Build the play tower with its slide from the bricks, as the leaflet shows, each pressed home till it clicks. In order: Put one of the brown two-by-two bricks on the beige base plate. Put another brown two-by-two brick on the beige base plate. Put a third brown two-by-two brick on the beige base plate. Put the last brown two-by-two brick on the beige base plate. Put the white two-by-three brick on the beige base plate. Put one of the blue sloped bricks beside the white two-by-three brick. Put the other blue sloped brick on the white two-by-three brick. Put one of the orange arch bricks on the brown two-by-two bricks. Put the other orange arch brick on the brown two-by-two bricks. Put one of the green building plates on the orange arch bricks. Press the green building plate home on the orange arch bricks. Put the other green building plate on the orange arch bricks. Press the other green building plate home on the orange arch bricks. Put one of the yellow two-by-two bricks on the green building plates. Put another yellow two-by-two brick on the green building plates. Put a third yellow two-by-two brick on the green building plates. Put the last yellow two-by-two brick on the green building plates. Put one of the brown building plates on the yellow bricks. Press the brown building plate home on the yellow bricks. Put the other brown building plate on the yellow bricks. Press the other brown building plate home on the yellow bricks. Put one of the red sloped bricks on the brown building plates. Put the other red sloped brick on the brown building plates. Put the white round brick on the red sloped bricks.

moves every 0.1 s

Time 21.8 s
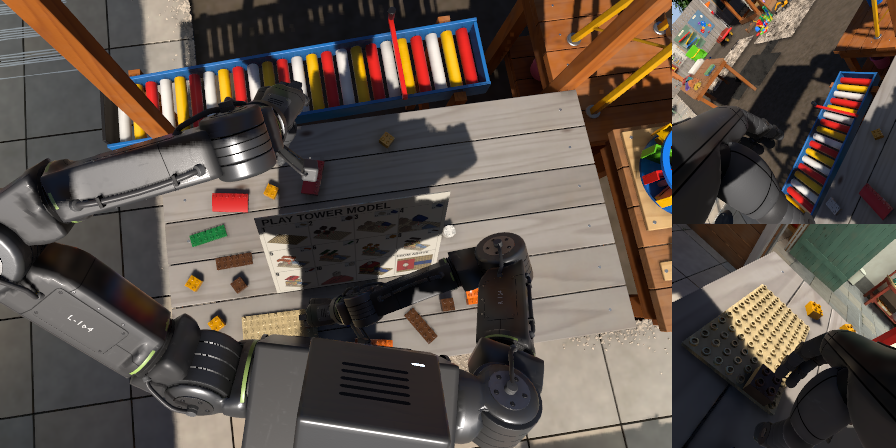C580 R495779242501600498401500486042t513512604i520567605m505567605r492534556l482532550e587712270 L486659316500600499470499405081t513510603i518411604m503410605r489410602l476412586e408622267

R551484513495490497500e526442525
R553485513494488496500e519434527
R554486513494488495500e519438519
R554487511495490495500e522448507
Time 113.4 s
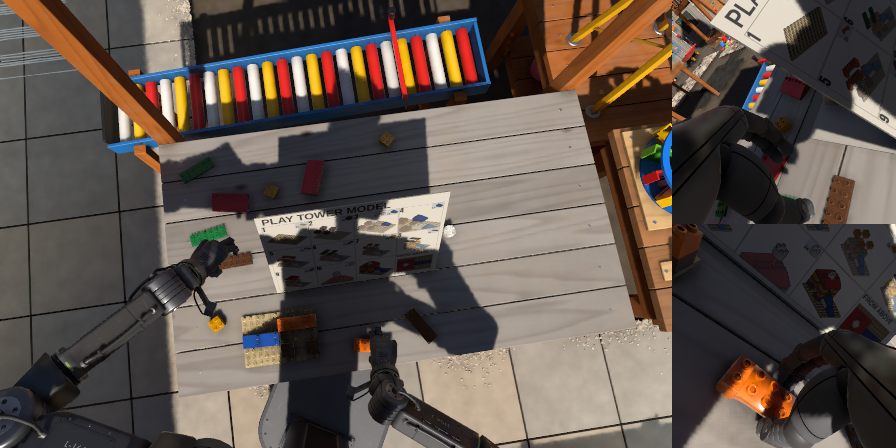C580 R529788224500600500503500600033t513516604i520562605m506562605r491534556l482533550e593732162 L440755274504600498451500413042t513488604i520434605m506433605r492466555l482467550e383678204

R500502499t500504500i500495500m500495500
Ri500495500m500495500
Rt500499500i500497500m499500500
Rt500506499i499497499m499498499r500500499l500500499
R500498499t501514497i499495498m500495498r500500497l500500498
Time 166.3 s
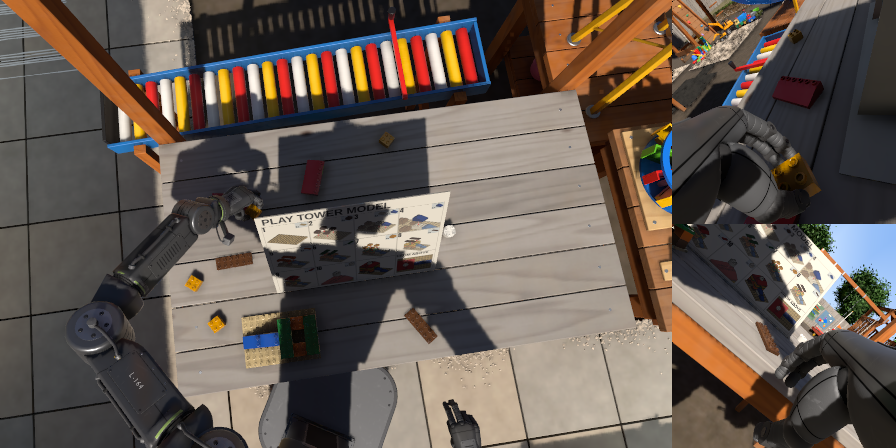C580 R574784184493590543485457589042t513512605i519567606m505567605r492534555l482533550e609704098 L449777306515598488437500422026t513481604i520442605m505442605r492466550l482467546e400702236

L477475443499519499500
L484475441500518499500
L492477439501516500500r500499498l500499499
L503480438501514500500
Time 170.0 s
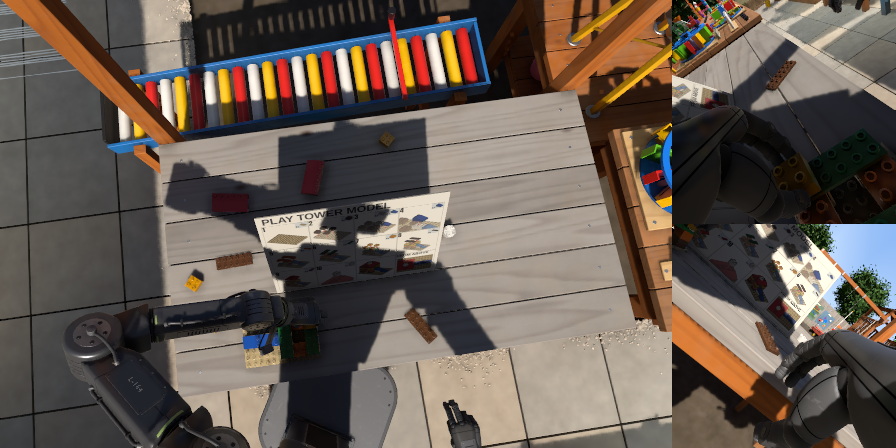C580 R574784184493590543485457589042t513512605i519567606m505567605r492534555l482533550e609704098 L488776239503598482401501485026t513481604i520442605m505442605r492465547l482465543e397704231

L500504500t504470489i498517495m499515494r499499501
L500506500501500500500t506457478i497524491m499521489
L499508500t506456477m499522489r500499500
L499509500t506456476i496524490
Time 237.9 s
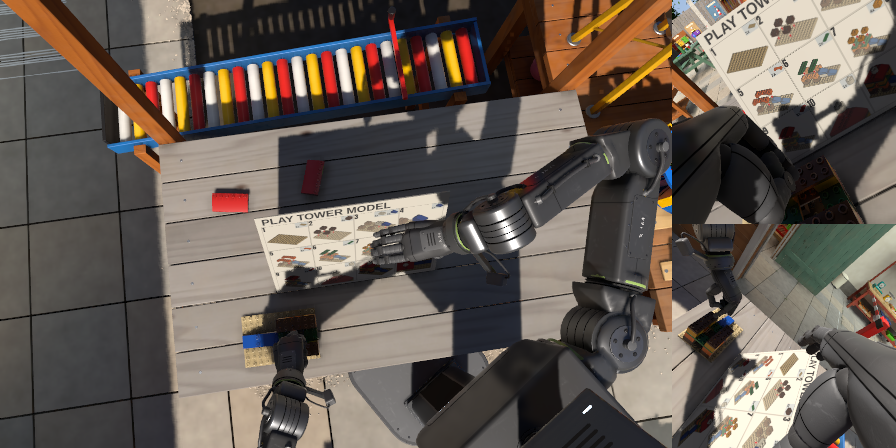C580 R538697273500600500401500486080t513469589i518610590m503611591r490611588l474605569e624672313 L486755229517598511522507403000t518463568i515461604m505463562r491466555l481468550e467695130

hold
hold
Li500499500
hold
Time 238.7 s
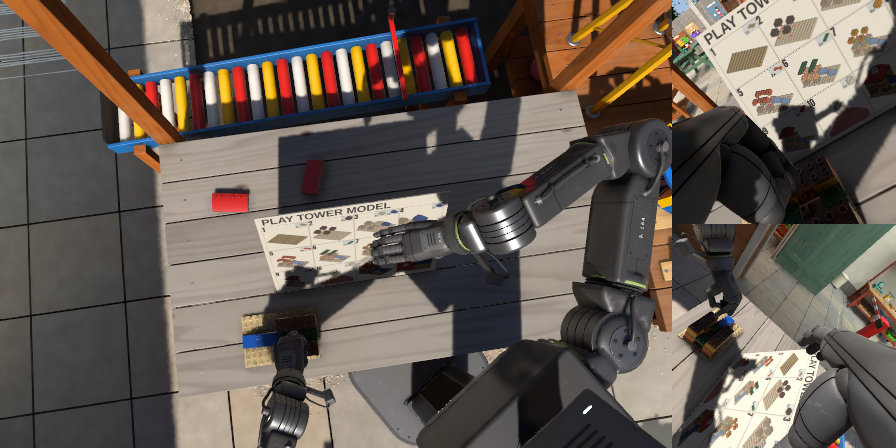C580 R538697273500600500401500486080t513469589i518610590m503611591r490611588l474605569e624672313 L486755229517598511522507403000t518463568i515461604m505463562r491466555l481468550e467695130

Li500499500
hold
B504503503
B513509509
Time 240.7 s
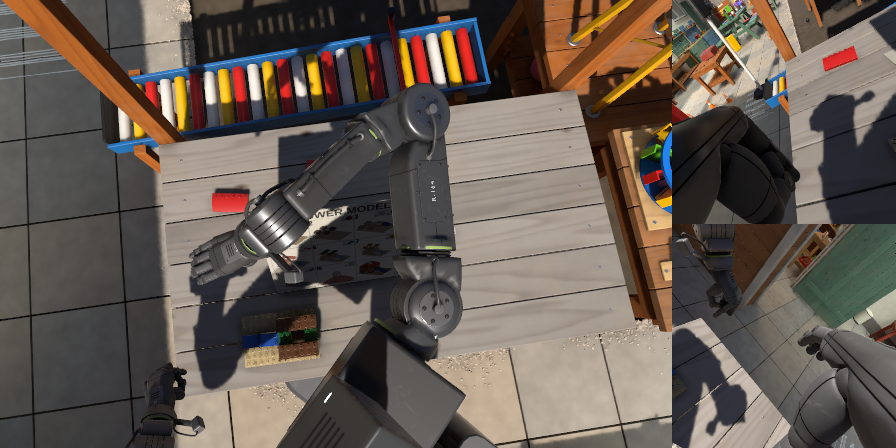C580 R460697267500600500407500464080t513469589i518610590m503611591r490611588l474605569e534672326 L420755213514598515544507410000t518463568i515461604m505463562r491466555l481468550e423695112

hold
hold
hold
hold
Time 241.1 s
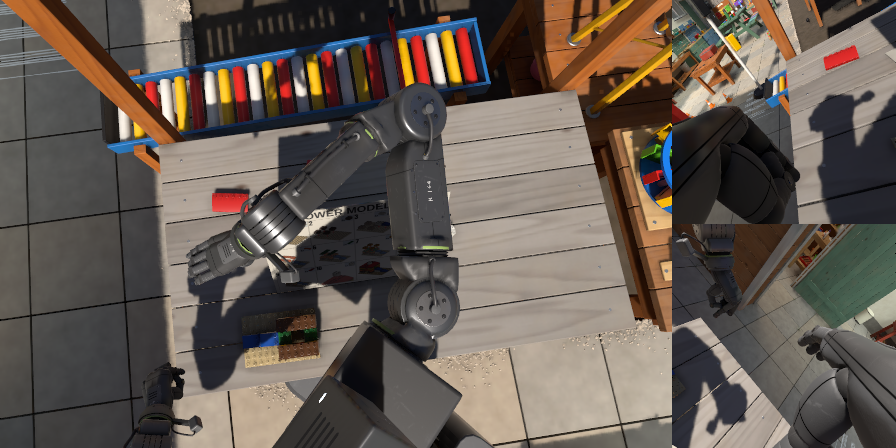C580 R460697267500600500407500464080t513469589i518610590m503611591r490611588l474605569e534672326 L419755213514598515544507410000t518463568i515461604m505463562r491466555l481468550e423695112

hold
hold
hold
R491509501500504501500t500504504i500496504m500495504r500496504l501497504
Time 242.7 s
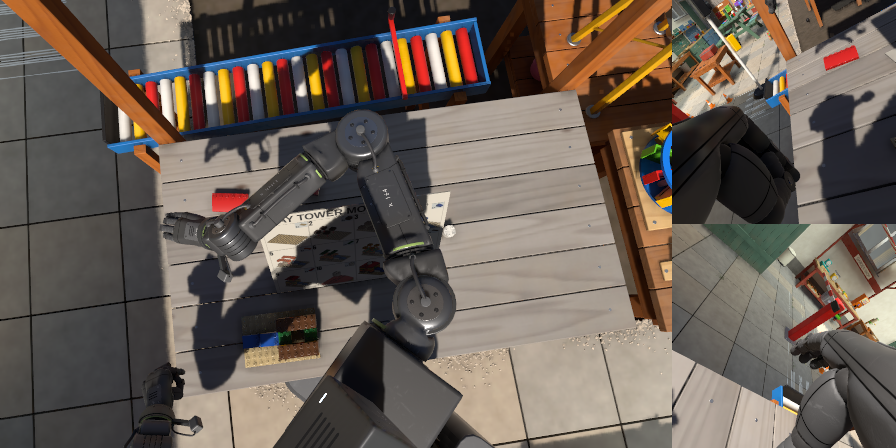C580 R426742288487598514402485512080t513479597i518600598m504601599r490601595l477597579e516693323 L419755213514598515544507410000t518463568i515461604m505463562r491466555l481468550e423695112

R493548548495494495500
R497548549492492491500
R502549548492491491500
R507547543493493493500e500506499
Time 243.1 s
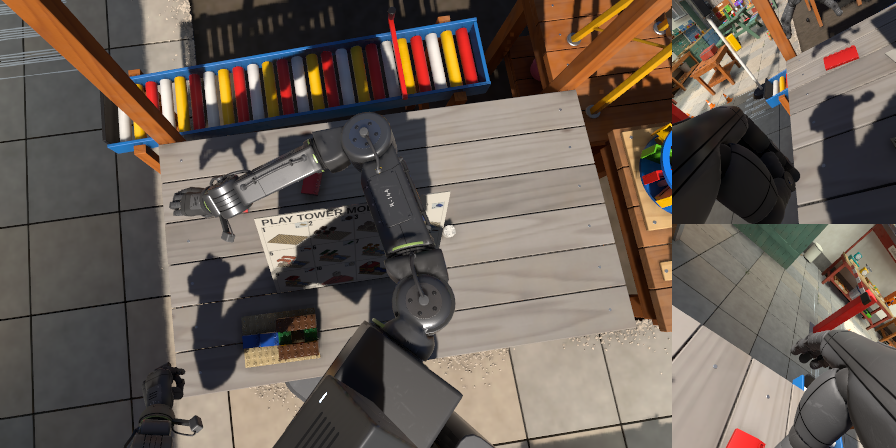C580 R425759305497600504400497503080t513479597i518600598m503601599r490601595l477597579e519696323 L419755213514598515544507410000t518463568i515461604m505463562r491466555l481468550e423695112

R511545537495496496500e502508499
R514541529
R515537522499500499500
R515532518
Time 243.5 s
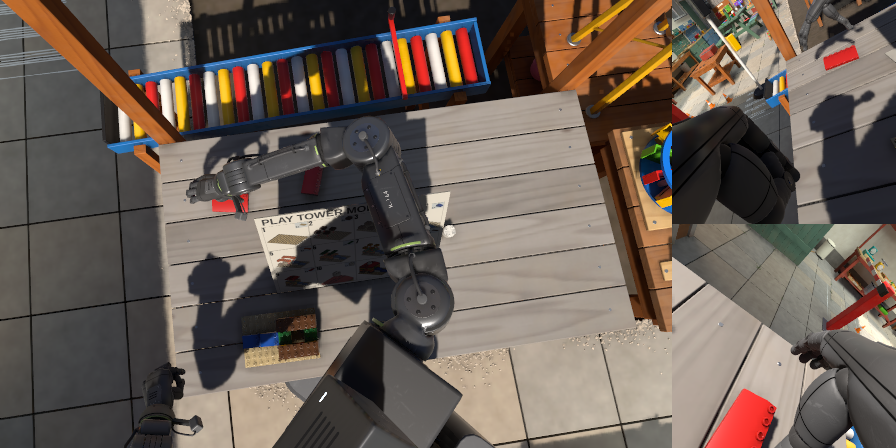C580 R430774315500600500400500501080t513479597i518600598m503601599r490601595l477597579e521700323 L419755213514598515544507410000t518463568i515461604m505463562r491466555l481468550e423695112

R514527515500501500500
R509518510
hold
R502502500
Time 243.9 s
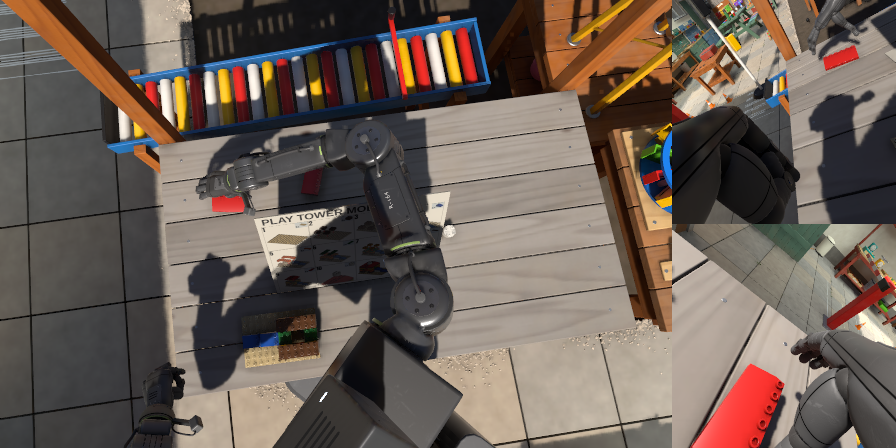C580 R432780318500600500400500502080t513479597i518600598m503601599r490601595l477597579e522703323 L419755213514598515544507410000t518463568i515461604m505463562r491466555l481468550e423695112

hold
hold
R501509499
R501519499
R501524499
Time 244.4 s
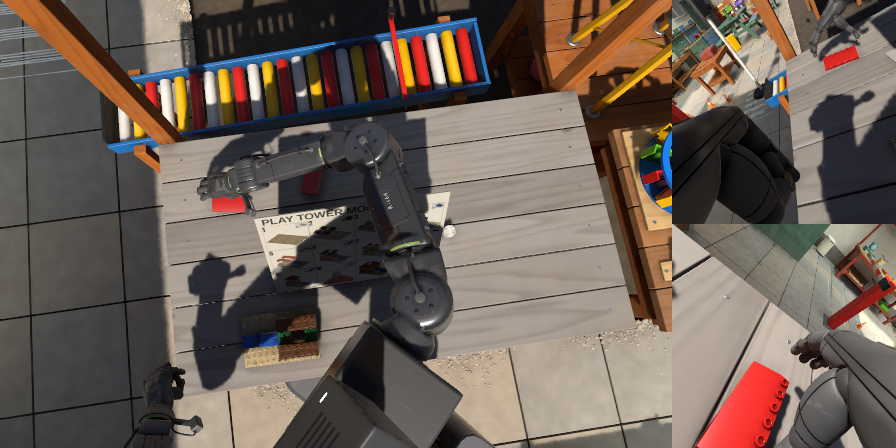C580 R432783318500600500400500502080t513479597i518600598m503601599r490601595l477597579e522705322 L419755213514598515544507410000t518463568i515461604m505463562r491466555l481468550e423695112

R501522499
R501516499
R501511499500500500500
hold
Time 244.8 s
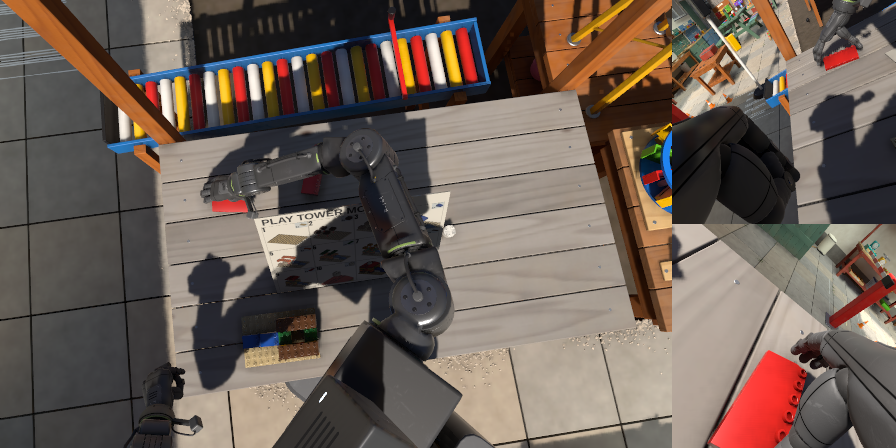C580 R432790318500600500400500502080t513479597i518600598m503601599r490601595l477597579e520708320 L419755213514598515544507410000t518463568i515461604m505463562r491466555l481468550e423695112

hold
R501500500
Rt500502501i500495503m500496502r500498502l500497502
Rt500505502i500493504m500494503r500496503l500495504
Rt500505503i500493504m500494503r500495503
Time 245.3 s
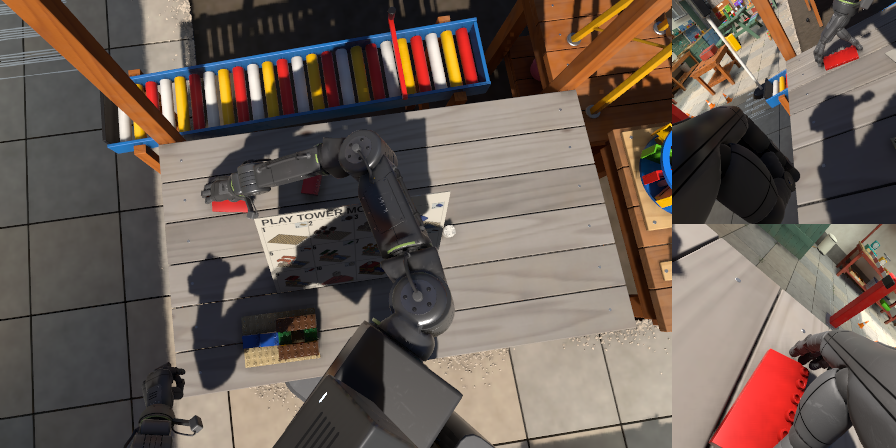C580 R432791318500600500400500502080t513481598i518596600m504598601r490599597l477593582e520709320 L419755213514598515544507410000t518463568i515461604m505463562r491466555l481468550e423695112

Ri500493504m500495503r500494503l499494504
Ri500494503m500496503r500495503l500493504
Ri500498501m500496503r500495503
Rt500497498m500495502r500496502l500495502
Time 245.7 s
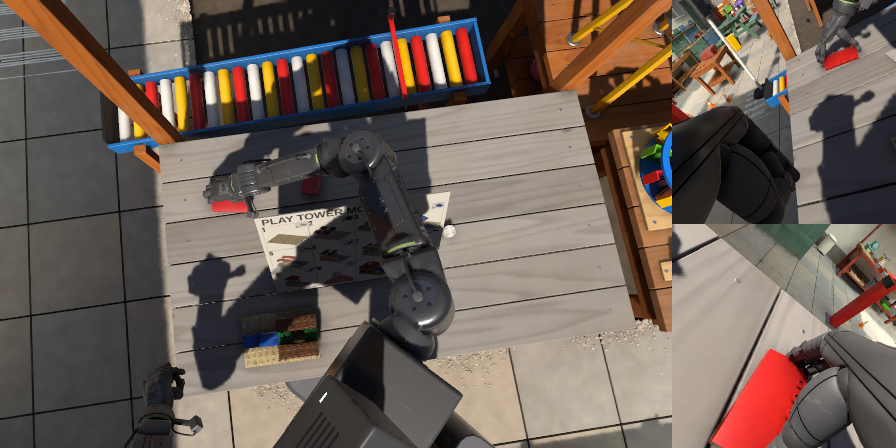C580 R432791318500600500400500502080t513483600i518592603m504592605r490593601l477583588e520709320 L419755213514598515544507410000t518463568i515461604m505463562r491466555l481468550e423695112

Rm500494501r500495501l499495502
Rm500494500r500495501l499495502
Ri500498501m500501500r500495500l499500500
Rt500508503i500495502m500500501l499509496
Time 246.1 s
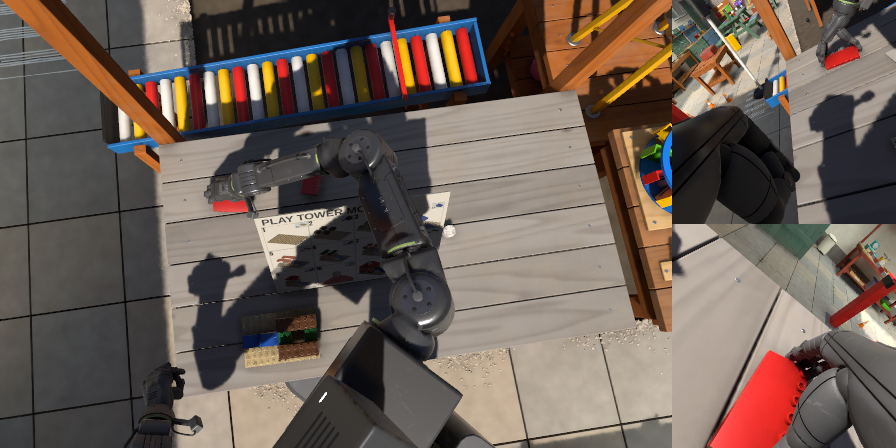C580 R432791318500600500400500502080t513480598i518591603m504588605r490586602l477575592e520709320 L419755213514598515544507410000t518463568i515461604m505463562r491466555l481468550e423695112

Rt500514505i500492502m500498500
Rt500517506i500490503m500495501r500496501
Rt499513504i499488503m500493501r500495501
hold
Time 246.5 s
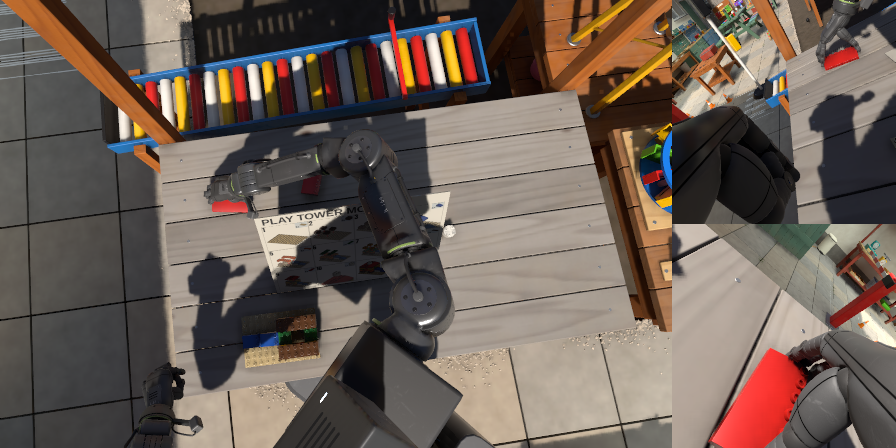C580 R432791318500600500400500502080t513485601i518591604m504590605r489583602l477582589e520708320 L419755213514598515544507410000t518463568i515461604m505463562r491466555l481468550e423695112

Rm500492501r500499500
Rr501502500
hold
R500498498
R499489494499497500500t499510502i499487503r501498500
R496479488499493500500e497486504
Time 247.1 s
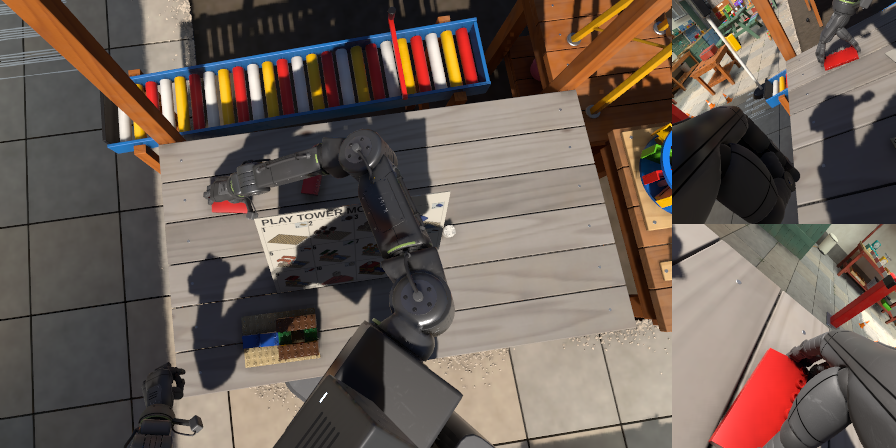C580 R432790317501600500400501501080t513485601i518590604m504590605r490583603l477582589e520708320 L419755213514598515544507410000t518463568i515461604m505463562r491466555l481468550e423695112

R492470476499488500500e494482504
R489468464499483500500m500491501r501501500e490483502
R486466455499480499500e486484500
R486466450499478499500e482486498
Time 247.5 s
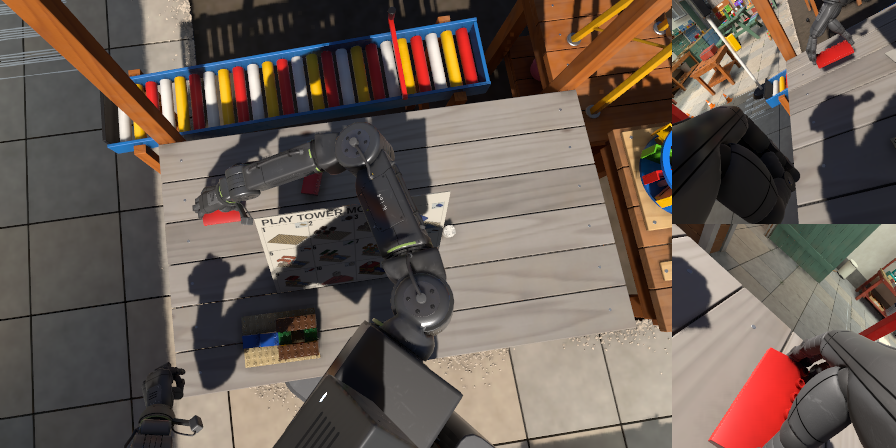C580 R428779307501600499402501482080t514486601i518590603m504589605r490583603l477583589e517702321 L419755213514598515544507410000t518463568i515461604m505463562r491466555l481468550e423695112

R488466448499478499500t498509502i499487504r501499500e481487497
R491467446500478500500
R499469444501478500500
R507472442501478500500
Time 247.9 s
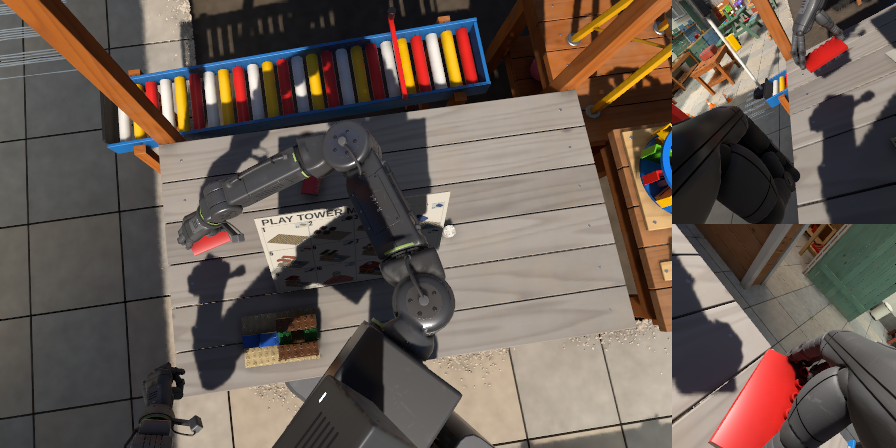C580 R425767287502600500410502457080t513485601i518591604m504589606r490583603l476583588e511697320 L419755213514598515544507410000t518463568i515461604m505463562r491466555l481468550e423695112

R516477442502479501500t498508502i499486504r501500500
R524482442502480502500e494490499
R532487444503482502500
R539491447503482502500
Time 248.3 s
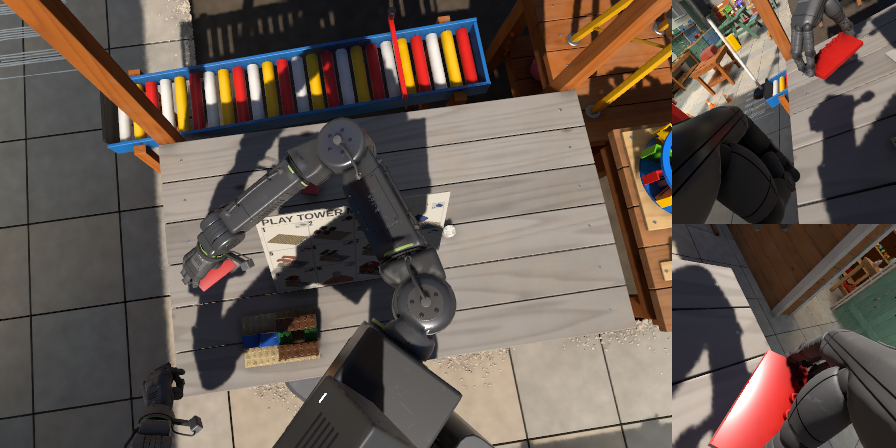C580 R432760267500600504424502435080t513484601i518590604m504588606r490582603l476583588e509693320 L419755212514598515544507410000t518463568i515461604m505463562r491466555l481468550e423695112

R544495452502481502500
R546498456500479502500
R547501461499478501500
R546503465498478500500e503502501
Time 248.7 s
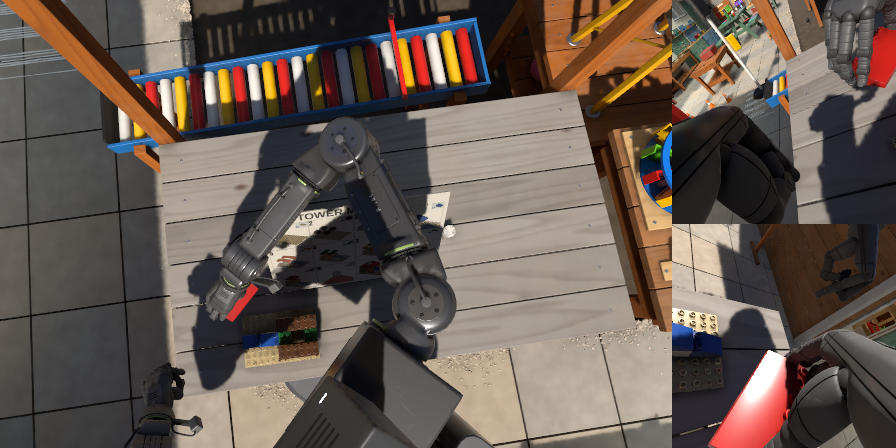C580 R445759253496600505439502421080t513484601i518590604m504588606r490582603l476583588e510694321 L419755212514598515544507410000t518463568i515461604m505463562r491466555l481468550e423695112

R545505470498478499500e502500501
R544506474498478499500e501501500
R544507476497478498500e500503499
R543508478497478498500e499503499
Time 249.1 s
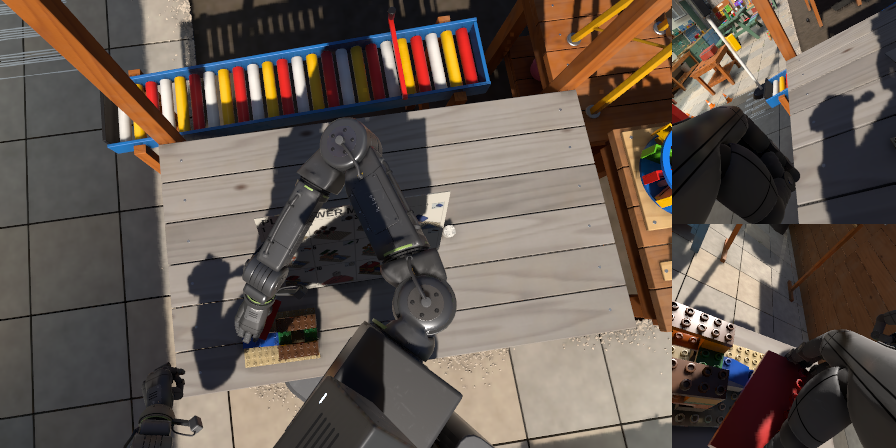C580 R463761241496600502466500406080t513484601i518590604m504588606r490582603l476583588e511695321 L419755212514598515544507410000t518463568i515461604m505463562r491466555l481468550e423695112

R542508479498478497500
R542508480498478497500
R540509481499478497500
R536509483499480498500t499509502i498486503r501501500
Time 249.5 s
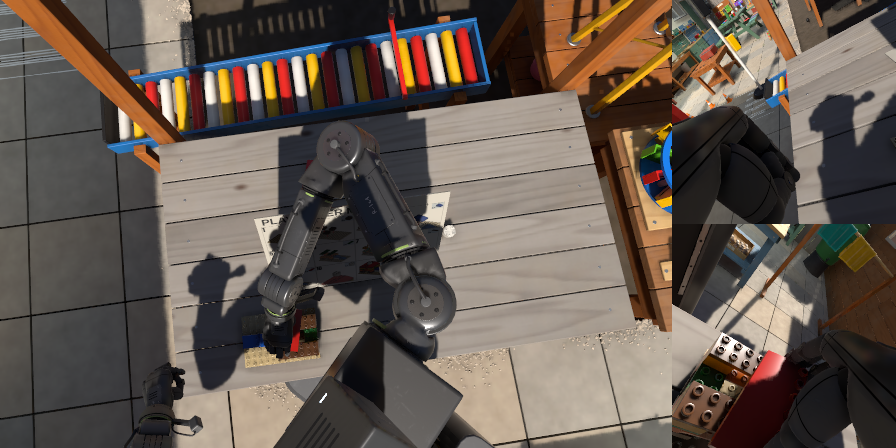C580 R478764234498600499493499400080t513484601i518590604m504588606r490582603l476583588e509696320 L419755212514598515544507410000t518463568i515461604m505463562r491466555l481468550e423695112

R528511487500482499500
R520512491501486500500
R511509495501491500500
Rr501499500
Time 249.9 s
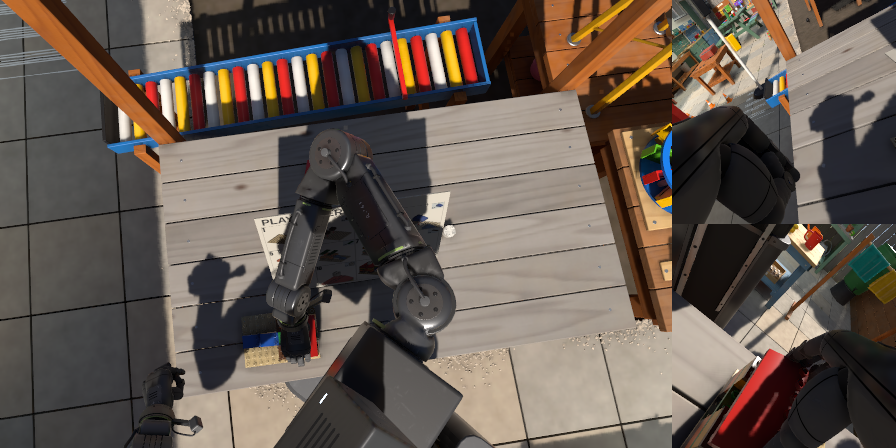C580 R486768230499600499512500401080t513485601i518589604m504589606r490583603l476583588e506699318 L419755212514598515544507410000t518463568i515461604m505463562r491466555l481468550e423695112

hold
hold
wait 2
R501502500501500500500
R500505501
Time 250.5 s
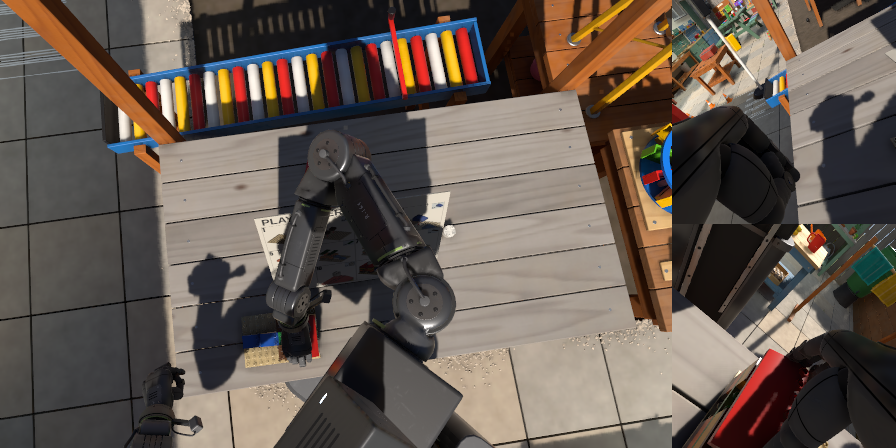C580 R486769230499600500513500401080t513485601i518589604m504589606r490582603l476583588e505699317 L419755212514598515544507410000t518463568i515461604m505463562r491466555l481468550e423695112

R500507501
R501506500r501501500
R501504500
hold
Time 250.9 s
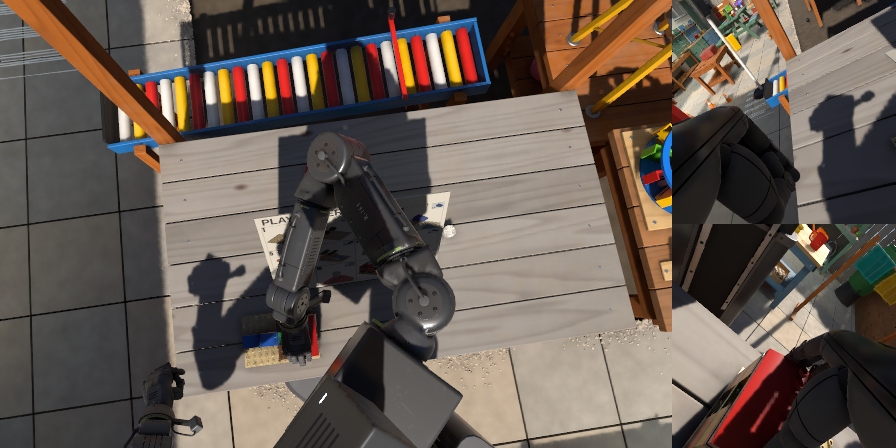C580 R486771230500600500513500401080t513484601i518589604m504589606r490582603l476583588e505700317 L419755213514598515544507410000t518463568i515461604m505463562r491466555l481468550e423695112

hold
R501500500
hold
R500500500
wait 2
R501500499500501501500
hold
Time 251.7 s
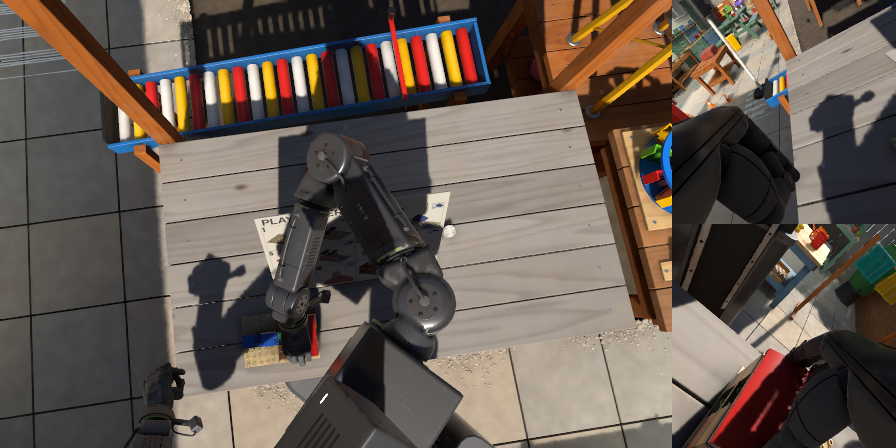C580 R485771230499600501513501401080t513484601i518589604m504588606r490582603l476583588e505700317 L419755212514598515544507410000t518463568i515461604m505463562r491466555l481468550e423695112

R502501499
R502501500
R503501501499499500500
hold
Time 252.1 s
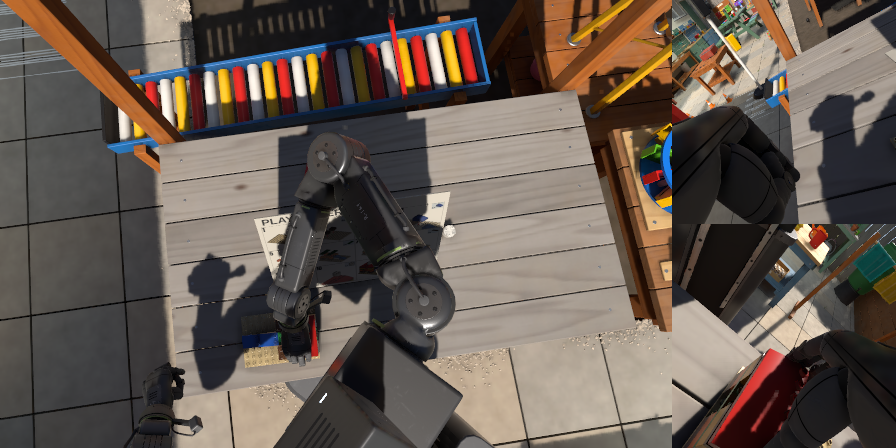C580 R485771230499600501512501401080t513484601i518589604m504589606r490582603l476583588e505700317 L419755212514598515544507410000t518463568i515461604m505463562r491466555l481468550e423695112

hold
hold
R501504500500500500500t499513503i499483504m500490501r501499500
R501507500t499528504i499474504m500485501r501497500
R501509500t500539503i499469503m500482501r501496500
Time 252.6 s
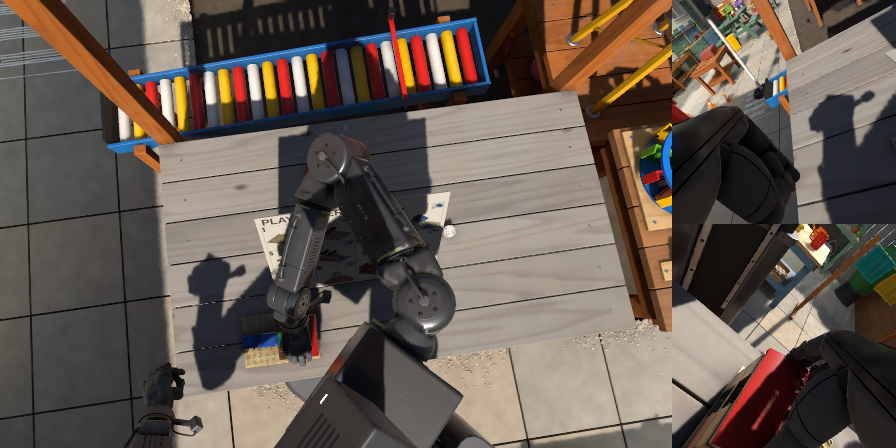C580 R486771230499600500513501401080t513485601i518589604m504588606r490581603l476583588e505701317 L419755212514598515544507410000t518463568i515461604m505463562r491466555l481468550e423695112

R501512500i499468503r501499500
R501514500t502546502i499474504m500486501r500503500
R501515501
Rr500501500
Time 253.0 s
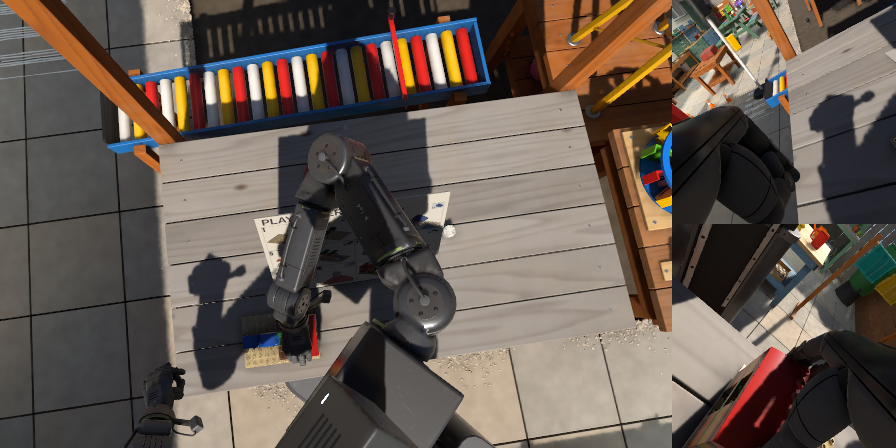C580 R486772230499600501513501401080t514485601i518590604m504589605r490584603l476583588e505701317 L419755213514598515544507410000t518463568i515461604m505463562r491466555l481468550e423695112

Rt502546501r500495500
hold
R501513499
Rm500484501r500503500
hold
R501512499
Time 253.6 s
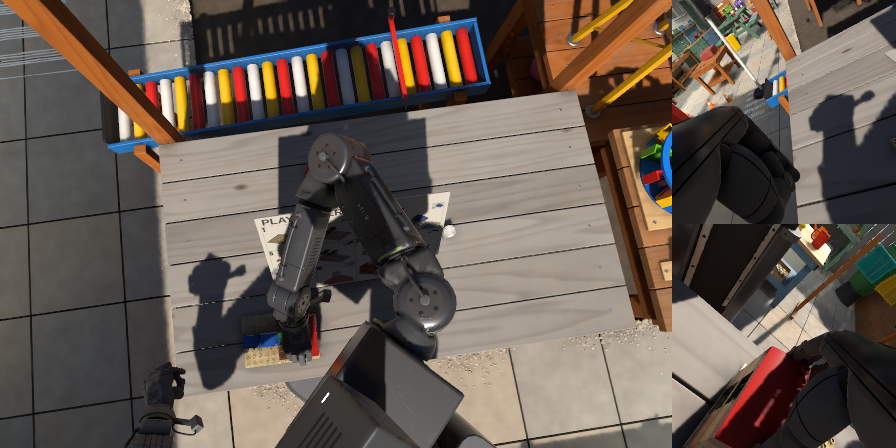C580 R486772231498600501513501401080t514486602i518592603m504590605r489583603l476583588e505701317 L419755213514598515544507410000t518463568i515461604m505463562r491466555l481468550e423695112

R501506498t501545500r500499500
R501500498t501535503i499479505m500488501r500498500l500501500
R501499498t500511503i500493503m500496501r500499500
Rt500499499i500499500m500499500r500501500
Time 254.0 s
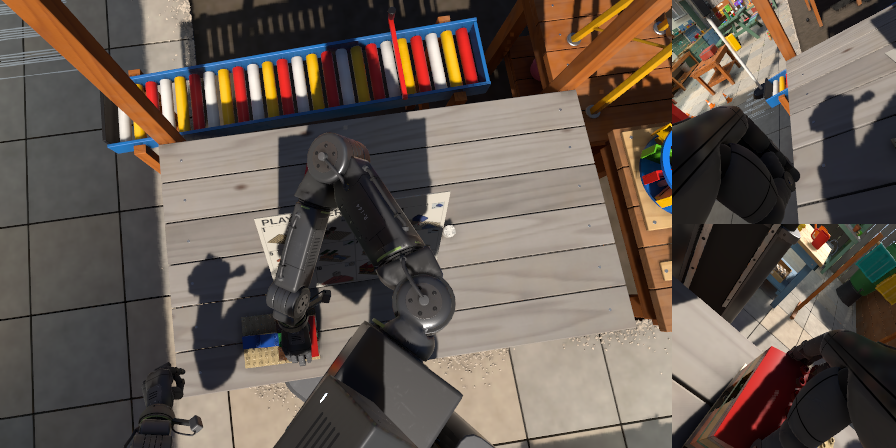C580 R485771230499600501513501401080t515486602i518594602m504592605r489582602l476584588e505701317 L419755213514598515544507410000t518463568i515461604m505463562r491466555l481468550e423695112

R501501499499501500500t499498499i500499500m500500499r500503500
Rt499498499i500501499m500501499r500503500l500501499
Rt500499499i500504498m500503499r500504500l500502499
Rt499496497i499506496m500507496r500508499l500506497
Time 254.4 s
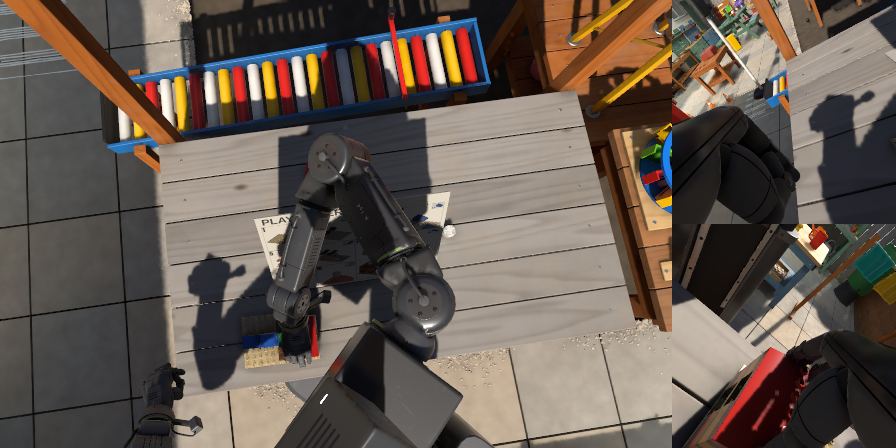C580 R485772230499600500512500401080t515482600i519595602m504593604r489586603l476586587e505701317 L419755212514598515544507410000t518463568i515461604m505463562r491466555l481468550e423695112

R501500500t497493495i499508493m500508495r501512495l500511493
Rt498495496i499508492r501510495l501509494
Rt499499499i500503496r500509495
Ri501500500l500504496
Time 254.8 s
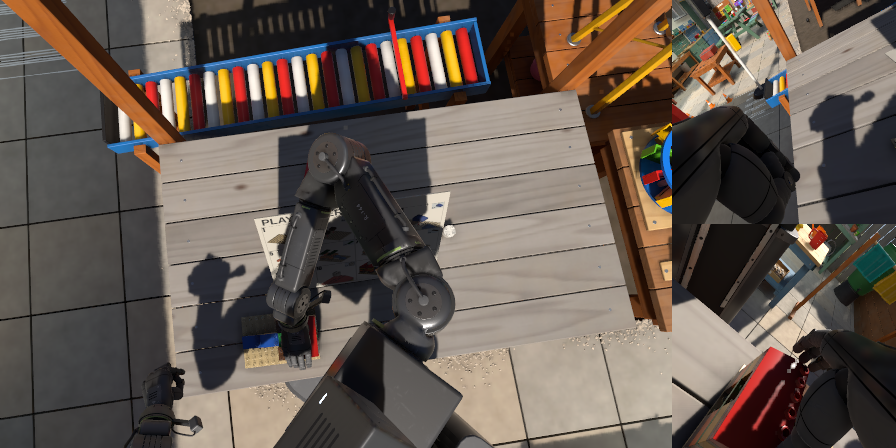C580 R485772230499600500512500401080t513478597i518602595m504601599r490599597l477595580e505701317 L419755212514598515544507410000t518463568i515461604m505463562r491466555l481468550e423695112

Ri500498502r500503498
R501498501
R498488504e499487503
R492476509
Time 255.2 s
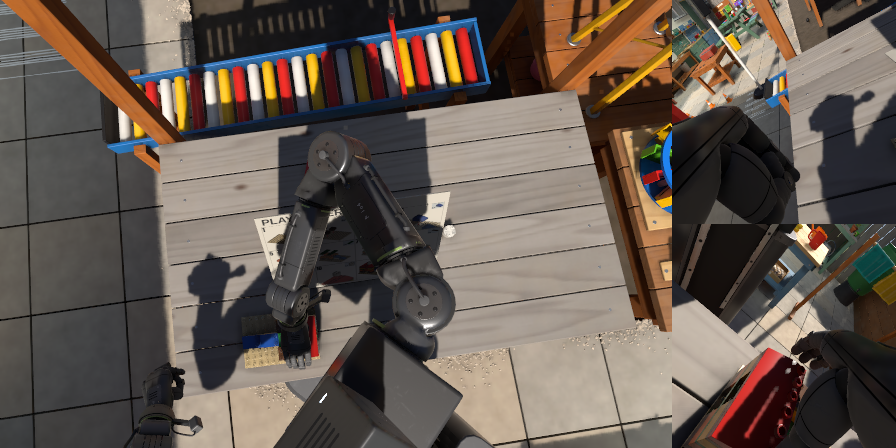C580 R485769231499600500512500401080t513478597i518600597m504601599r490601596l476597578e505700317 L419755213514598515544507410000t518463568i515461604m505463562r491466555l481468550e423695112

R482469519500501499500
R473468528499502498500
R465470537499504498500
R460472543500505498500
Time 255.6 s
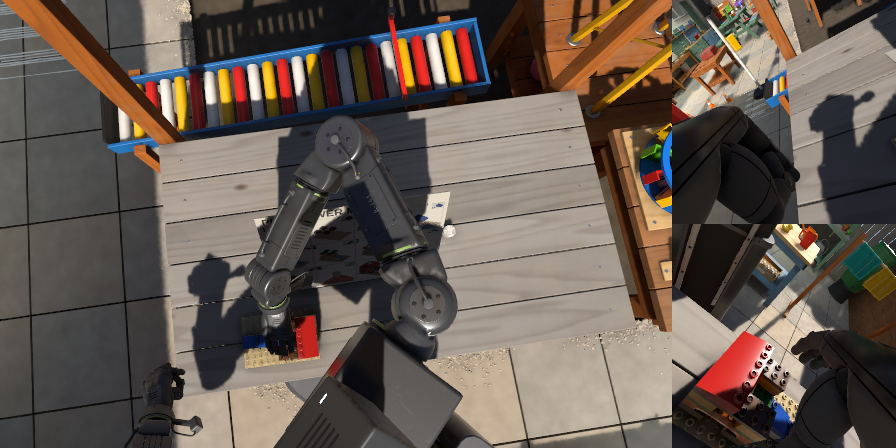C580 R474758241501600499509499400080t513478597i518600597m504601599r490601596l476597578e509691321 L419755212514598515544507410000t518463568i515461604m505463562r491466555l481468550e423695112

R458475546501506499500
R457477547501506499500e506488503
R459480549501506499500e504491502
R461483552502506499500e501491501
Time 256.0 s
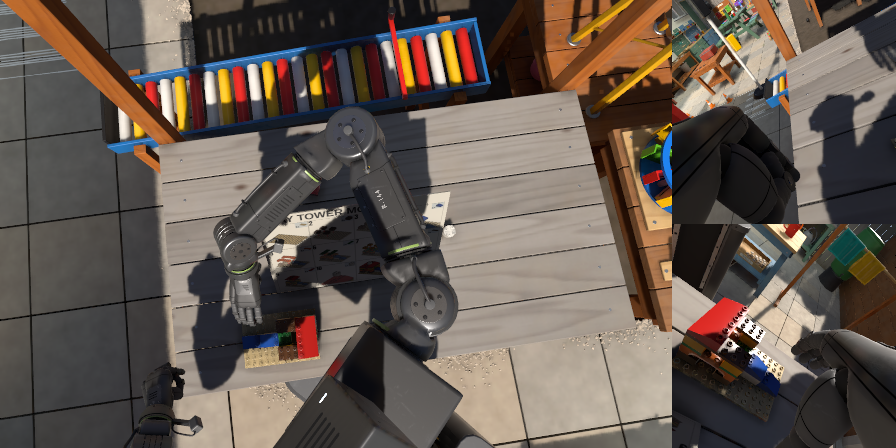C580 R459750258503600500502500400080t513478597i518600597m504601599r490601596l476597578e512687322 L419755212514598515544507410000t518463568i515461604m505463562r491466555l481468550e423695112

R467488556502506499500e502495501
R472493560502506500500e503499501
R481499564501506500500e509501503
R491506566501506500500
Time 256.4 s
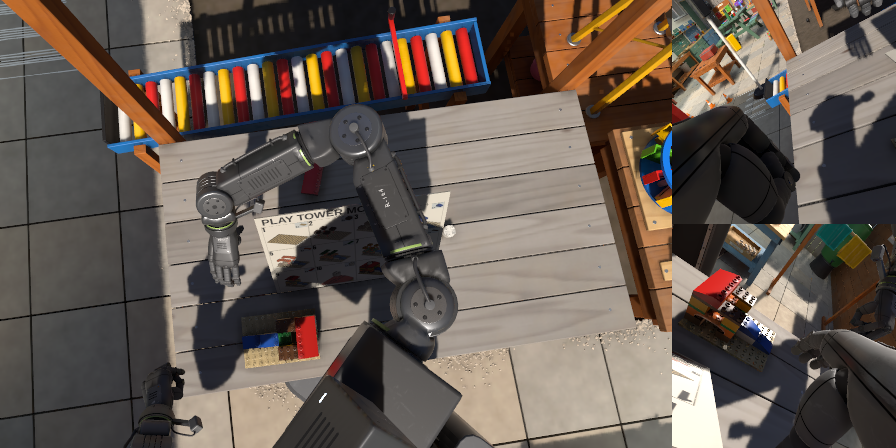C580 R450748277504600501495501400080t513478597i518600597m504601599r490601596l476597578e514686323 L419755213514598515544507410000t518463568i515461604m505463562r491466555l481468550e423695112

R502512566501506500500
R512516564501505500500
R523521561501504500500e523509505
R531523557501503501500e527508505
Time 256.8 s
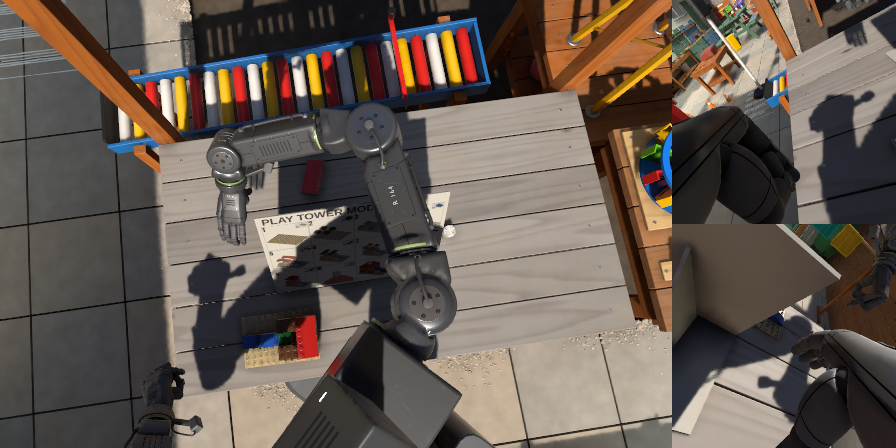C580 R453754302503600500489500401080t513478597i518600597m504601599r490601596l476597578e521689325 L419755213514598515544507410000t518463568i515461604m505463562r491466555l481468550e423695112

R539525551500502501500e529508505
R544526547500502501500e531509504
R548526543
R549526540499502501500
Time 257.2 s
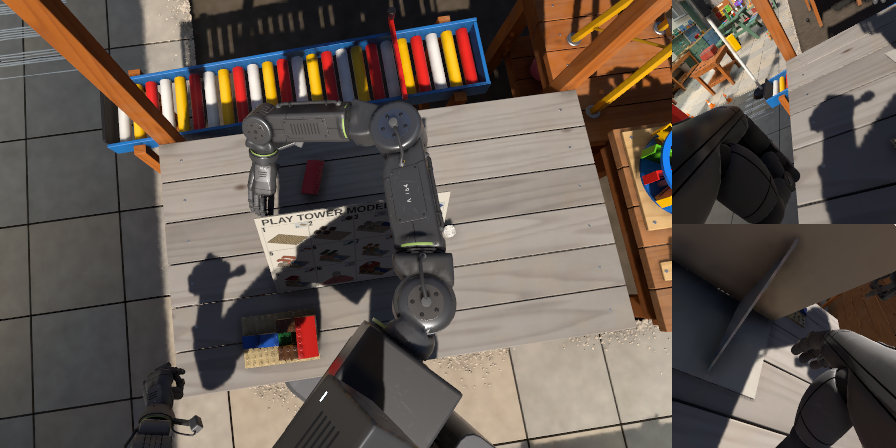C580 R468763319502600499486499401080t513478597i518600597m504601599r490601596l476597578e532692326 L419755213514598515544507410000t518463568i515461604m505463562r491466555l481468550e423695112

R548528536
R545528531500502501500
R538528525
R532527519502502500500e512506498
